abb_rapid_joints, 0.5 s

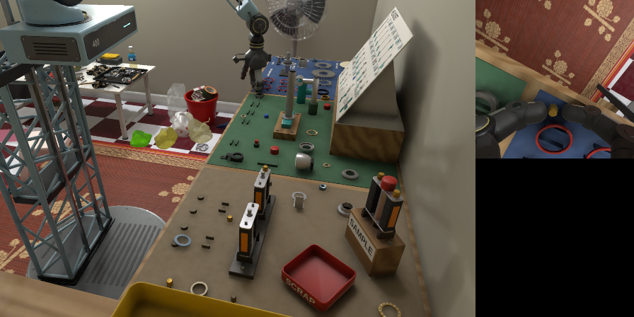R joints -72 74 -33 81 53 41 -91, 535 586 765, 0 0 -100, -31 95 0, 18, tips 0 -22 158, 30 124 157, 0 19 160, -30 125 157. Torso joints 621. Base. Camera 634 -916 1359, -10 84 -54, 99 12 0
MoveAbsJ [-72.0,73.6,-33.3,81.1,52.6,41.4,-91.1], vmax, fine, tool0;
g_MoveTo 18.1;
Set_thumb [0.0,-22.0,157.5];
Set_index [30.3,124.0,157.0];
Set_middle [0.0,19.5,159.7];
Set_ring [-30.3,124.7,157.1];
Set_torso [620.8];
Set_base [0.0,0.0,0.0];

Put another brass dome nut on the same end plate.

MoveAbsJ [-72.0,73.7,-33.2,81.2,52.7,41.2,-91.2], vmax, fine, tool0;
g_MoveTo 8.3;
Set_thumb [0.0,-16.9,157.4];
Set_index [30.3,123.8,157.4];
Set_middle [0.0,14.6,159.7];
Set_ring [-30.3,123.8,158.0];
